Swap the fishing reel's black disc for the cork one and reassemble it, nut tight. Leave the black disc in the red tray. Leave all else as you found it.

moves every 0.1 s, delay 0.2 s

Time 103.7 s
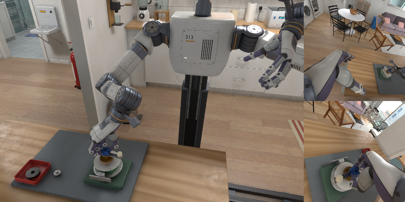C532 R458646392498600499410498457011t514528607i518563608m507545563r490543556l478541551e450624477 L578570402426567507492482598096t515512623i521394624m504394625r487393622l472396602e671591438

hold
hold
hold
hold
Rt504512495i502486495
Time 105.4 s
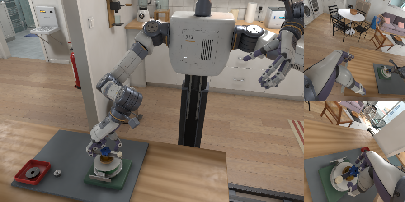C532 R458646392498600499409498460042t513508616i515585616m507543573r490541563l479539557e451624477 L578570403426567507492482598096t515512623i521394624m504394625r487393622l472396602e671591438

Rr500499501
R500499500r500499501
R500489500499499500500
R500476500497498501500
R495463503493496502500l500500501
R488458507489493503500
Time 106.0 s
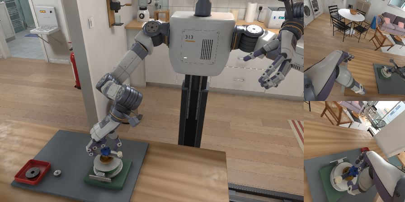C532 R458642392498600497409497458040t515510616i515584616m507543574r490540566l478539559e450623476 L578570403426567507492482598096t515512623i521394624m504394625r487393622l472396602e671591438

R479461512485491503500
R473471516484490504500e468494541
R468481518484490504500e466494551
R467486518484490504500
R467489518483489504500
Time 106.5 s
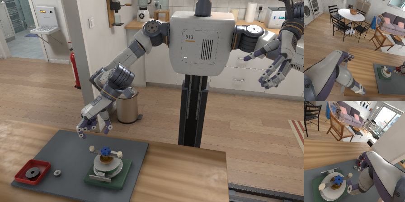C532 R448626397494596474416481449040t515510616i515584616m507543574r490540566l478539560e438620490 L578570403426567507492482598096t515512623i521394624m504394625r487393622l472396602e671591438

R469490518483489504500
R473492516486491503500
R479493513489493502500
R487496507493496502500
hold
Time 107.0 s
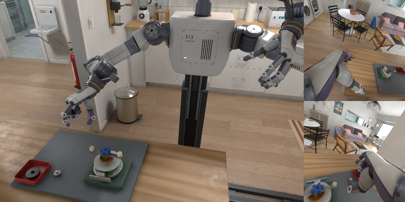C532 R434621404495587451426463443040t515510616i515584616m507543574r490540566l478539560e427614517 L578570403426567506492482598096t515512623i521394624m504394625r487393622l472396602e671591438

hold
hold
hold
hold
hold
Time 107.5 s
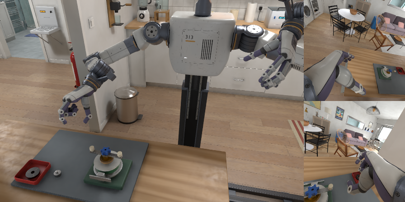C532 R433621404495585448428461443040t515510616i515584616m507543574r490540566l478539560e426613519 L578570403426567507492482598096t515512623i521394624m504394625r487393622l472396602e671591438

hold
R500500500
hold
hold
hold
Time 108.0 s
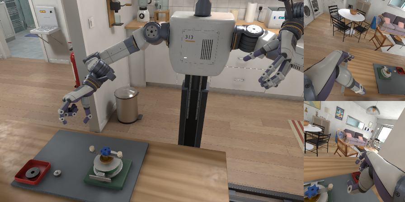C532 R433621404494585448428461443040t515510616i515584616m507543574r490540566l478539560e426613519 L578570403426567507492482598096t515512623i521394624m504394625r487393622l472396602e670591438

hold
hold
hold
hold
hold
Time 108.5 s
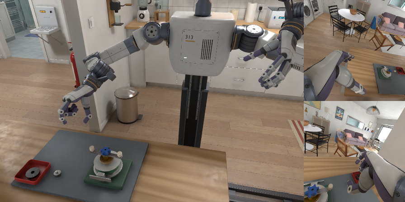C532 R433621404495585448428461443040t515510616i515584616m507543574r490540566l478539560e426613519 L578570403426567506492482598096t515512623i521394624m504394625r487393622l472396602e670591438

done
